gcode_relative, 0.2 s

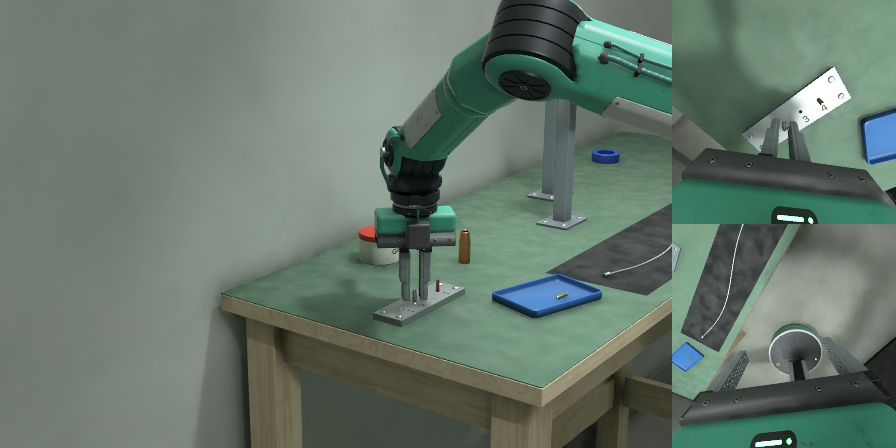R 578 25 311, 0 0 -100, 0 -100 0, 110. L 445 700 29, -1 0 -100, -5 -100 0, 14. Camera -1054 969 599, 95 -10 -29, -11 -99 -1

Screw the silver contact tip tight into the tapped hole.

G4 P0
